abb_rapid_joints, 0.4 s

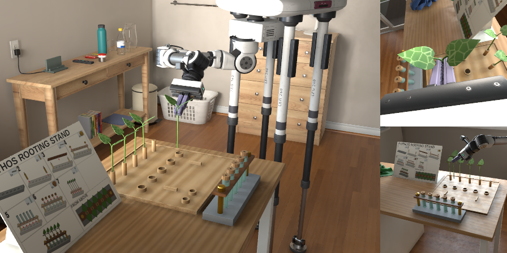R joints 31 94 -80 106 55 -66 -124, 842 263 276, 70 35 -62, 45 -89 0, 3. Torso joints 648. Base. Camera 1785 1393 775, -62 -70 -35, -75 66 2
MoveAbsJ [30.6,93.8,-80.2,106.1,55.2,-65.5,-124.2], vmax, fine, tool0;
g_MoveTo 3.3;
Set_torso [648.4];
Set_base [0.0,0.0,0.0];

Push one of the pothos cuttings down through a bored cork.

MoveAbsJ [14.3,95.1,-80.7,83.7,56.5,-62.8,-130.3], vmax, fine, tool0;
g_MoveTo 0.1;
Set_base [0.1,0.2,0.0];
